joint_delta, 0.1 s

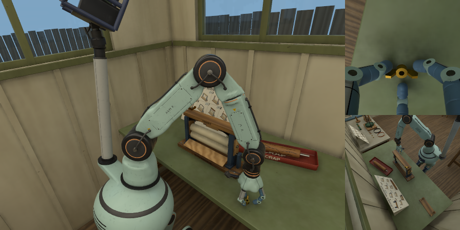R joints 50 33 119 21 23 -64, 237 -332 18, 0 1 -100, 100 -10 0, 38, tips 0 -26 147, 23 14 147, -24 14 146. Torso joints 208. Base. Camera -347 -580 740, 57 68 -45, 74 -67 -8

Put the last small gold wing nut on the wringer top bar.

R500500500500500500479t500512500i489494500m510494500 B500500500
